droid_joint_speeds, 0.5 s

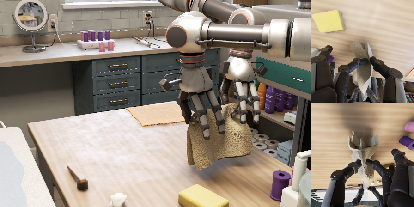R joints 111 -2 -97 110 97 -77 19, 439 132 152, 17 4 -98, -5 100 3, 6, tips 0 -9 144, 23 77 145, 0 15 146, -23 77 145. L joints 103 31 -99 81 -77 93 -37, 570 159 150, -8 2 -100, 6 -100 -3, 2, tips 0 27 144, 23 -78 145, 0 7 139, -23 -78 145. Torso joints 654. Base. Camera 1076 928 506, -43 -84 -32, -89 45 1

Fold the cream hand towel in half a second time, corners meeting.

[-0.06, 0.00, 0.06, -0.12, 0.16, -0.05, -0.14, 1.00, 0.000, 0.000, 0.000, 0.000, 0.000, 0.000, 0.000, 0.000, 0.000, 0.000, 0.000, 0.000, 0.01, 0.03, 0.00, 0.06, -0.05, -0.05, 0.03, 1.00, 0.000, 0.000, 0.000, 0.000, 0.000, 0.000, 0.000, 0.000, 0.000, 0.000, 0.000, 0.000, 0.000, 0.000, 0.000, 0.000]
